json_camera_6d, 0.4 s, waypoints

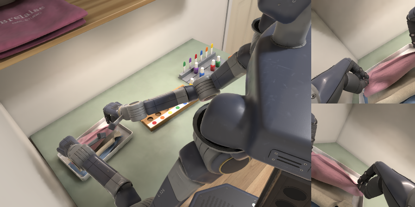R -213 82 1103, -23 56 80, -73 -64 24, 0, tips 16 35 123, 24 47 125, 6 43 123, -10 43 56, -22 42 51. L -340 198 1004, -13 48 87, 74 63 -24, 0, tips 19 -38 123, 25 -50 125, 5 -40 122, -10 -43 56, -22 -42 51. Base. Camera 895, -8 -71 -70
{"right": {"position": [-0.213, 0.082, 1.103], "rotation": [-0.641, 0.529, -0.556, -0.733, -0.637, 0.239], "gripper": 0.000, "thumb": [0.016, 0.035, 0.123], "index": [0.024, 0.047, 0.125], "middle": [0.006, 0.043, 0.123], "ring": [-0.010, 0.043, 0.056], "little": [-0.022, 0.042, 0.051]}, "left": {"position": [-0.340, 0.198, 1.004], "rotation": [0.660, -0.612, 0.437, 0.740, 0.629, -0.237], "gripper": 0.000, "thumb": [0.019, -0.038, 0.123], "index": [0.025, -0.050, 0.125], "middle": [0.005, -0.040, 0.122], "ring": [-0.010, -0.043, 0.056], "little": [-0.022, -0.042, 0.051]}, "base": [0.000, 0.000, 0.000]}

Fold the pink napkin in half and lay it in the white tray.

{"right": {"position": [-0.199, 0.099, 1.105], "rotation": [-0.640, 0.531, -0.555, -0.734, -0.636, 0.238], "gripper": 0.000, "thumb": [0.019, 0.065, 0.109], "index": [0.018, 0.031, 0.116], "middle": [0.004, 0.031, 0.115], "ring": [-0.010, 0.043, 0.056], "little": [-0.021, 0.041, 0.051]}, "left": {"position": [-0.327, 0.216, 1.006], "rotation": [0.660, -0.612, 0.437, 0.740, 0.629, -0.237], "gripper": 0.000, "thumb": [0.020, -0.068, 0.108], "index": [0.018, -0.031, 0.117], "middle": [0.004, -0.032, 0.116], "ring": [-0.010, -0.043, 0.056], "little": [-0.021, -0.042, 0.051]}, "base": [0.000, 0.000, 0.000]}
